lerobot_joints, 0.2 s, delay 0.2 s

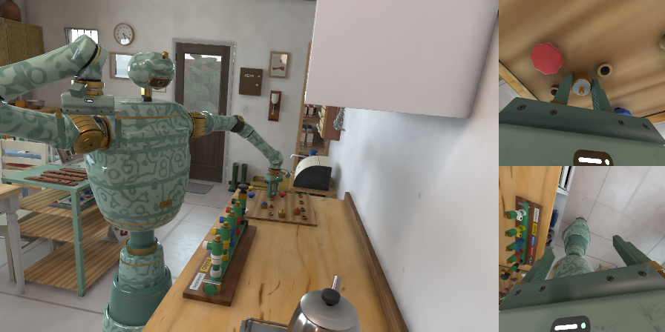R joints 151 75 -102 127 -115 153 -156, 251 -331 442, 0 0 -100, -50 -87 0, 110. L joints 86 95 -126 69 125 -60 -28, 210 704 27, 0 0 -100, -18 -98 0, 35. Torso joints 445. Base. Camera 999 -735 619, -53 80 -26, 82 57 8
{"right_j1.pos": 150.6, "right_j2.pos": 75.3, "right_j3.pos": -102.4, "right_j4.pos": 126.8, "right_j5.pos": -115.0, "right_j6.pos": 153.3, "right_j7.pos": -156.1, "right_grip.pos": 100, "left_j1.pos": 86.1, "left_j2.pos": 94.7, "left_j3.pos": -126.2, "left_j4.pos": 68.7, "left_j5.pos": 125.0, "left_j6.pos": -59.6, "left_j7.pos": -27.5, "left_grip.pos": 32, "t1.pos": 445.5, "forward.pos": 0.0, "left.pos": 0.0, "turn_left.pos": 0.0}

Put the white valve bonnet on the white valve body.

{"right_j1.pos": 150.6, "right_j2.pos": 75.3, "right_j3.pos": -102.4, "right_j4.pos": 126.8, "right_j5.pos": -114.9, "right_j6.pos": 153.3, "right_j7.pos": -156.0, "right_grip.pos": 100, "left_j1.pos": 86.0, "left_j2.pos": 94.7, "left_j3.pos": -126.4, "left_j4.pos": 68.3, "left_j5.pos": 125.5, "left_j6.pos": -59.6, "left_j7.pos": -28.0, "left_grip.pos": 0, "t1.pos": 445.5, "forward.pos": -0.1, "left.pos": 0.1, "turn_left.pos": 0.0}
